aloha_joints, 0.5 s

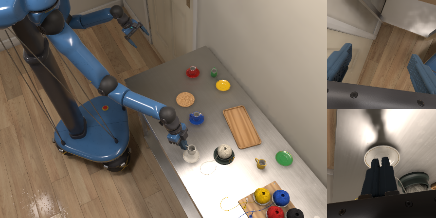R joints 39 31 63 0 -73 0, 558 -605 66, 27 -23 -94, 63 77 -1, 4. L joints -12 -16 124 3 -78 129, 431 129 91, 48 -16 -87, -80 -49 -35, 94. Torso joints 737. Base. Camera 443 -1333 1441, 3 57 -82, 99 -14 -6
[-0.206, -0.277, 2.160, 0.057, -1.361, 2.258, 1.00, 0.682, 0.542, 1.099, -0.006, -1.279, 0.002, 0.05, 0.737, 0.000, 0.000, 0.000]

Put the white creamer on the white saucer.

[-0.206, -0.277, 2.160, 0.057, -1.361, 2.257, 1.00, 0.688, 0.544, 0.993, 0.003, -1.174, -0.003, 0.00, 0.737, 0.000, 0.000, 0.000]
